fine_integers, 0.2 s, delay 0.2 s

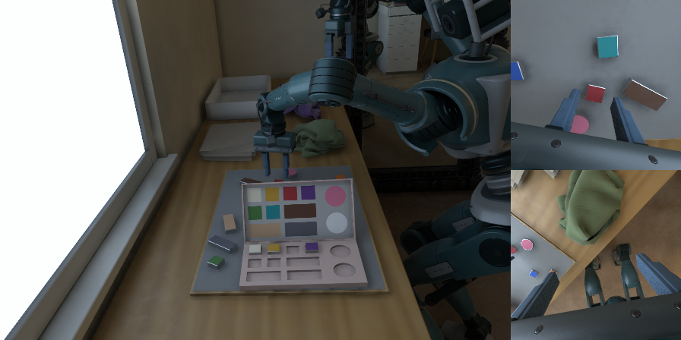R 416 16 312, 0 0 -100, 0 -100 0, 110. L 424 359 57, 0 0 -100, 94 34 0, 44. Base. Camera -246 1193 605, 60 -66 -45, -77 -64 -8
41607,1638,31187,31414,-1,2,11000,42435,35906,5673,-18056,-25686,63,4434,0,0,0

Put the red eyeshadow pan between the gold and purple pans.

41606,1633,31184,31418,-9,-9,11000,42520,35632,4446,-18182,-25630,-90,4434,-7,-11,0
